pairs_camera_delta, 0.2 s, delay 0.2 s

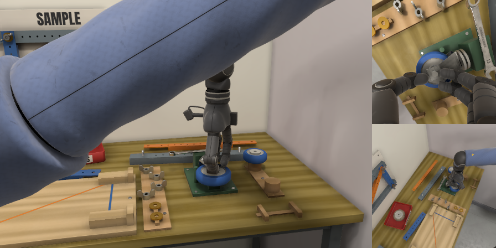R 80 115 851, 2 96 29, 31 -28 91, 21, tips 0 -23 159, 15 21 159, -15 20 160. Base. Camera 434, -2 -95 -30

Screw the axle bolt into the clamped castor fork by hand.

position x=+0 y=-3 z=-1 rotation rx=-0.1 ry=-0.3 rz=-0.1 grip=+1 thumb thumb_x=+0 thumb_y=+0 thumb_z=+0 index index_x=+0 index_y=+2 index_z=+2 middle middle_x=+0 middle_y=+0 middle_z=+0 | base forward=+0 left=+0 turn_left=+0.0
